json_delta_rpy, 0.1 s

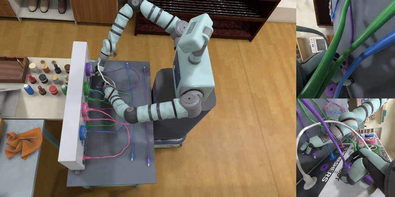R 565 -99 163, 57 0 -82, 0 100 0, 4, tips 14 27 90, 15 50 92, 6 38 53. L 540 -73 4, 64 -16 -75, 25 97 0, 14, tips 14 -20 90, 14 -58 91, 5 -37 63. Base. Camera 413 653 1382, -13 -42 -90, -99 5 12

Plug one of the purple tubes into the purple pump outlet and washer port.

{"right": {"grip": 0.00}, "left": {"position": {"x": 0.9, "y": 0.8, "z": -1.3}, "grip": 0.12, "index": {"index_x": -0.1, "index_y": 2.3, "index_z": 0.0}}}
